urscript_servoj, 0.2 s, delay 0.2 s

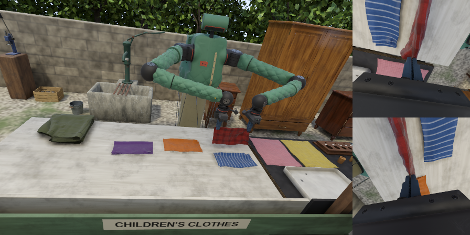R joints 83 31 -96 105 81 -83 -15, 725 -15 966, 0 0 -100, 100 0 0, 2. L joints 81 49 -92 110 80 -83 -28, 725 204 966, 0 0 -100, -100 0 0, 2. Torso joints 762. Base. Camera 1697 -454 1565, -86 14 -48, 9 99 12
servoj([1.4516, 0.5324, -1.6707, 1.8296, 1.4205, -1.4406, -0.2565]) # right
rq_move(249) # right
servoj([1.4054, 0.8482, -1.6136, 1.9239, 1.3993, -1.4477, -0.4816]) # left
rq_move(250) # left
set_torso([0.762])
set_base([0.000, 0.000, 0.0000])

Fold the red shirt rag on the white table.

rq_move(255) # right
rq_move(254) # left
set_base([0.000, 0.000, 0.0004])
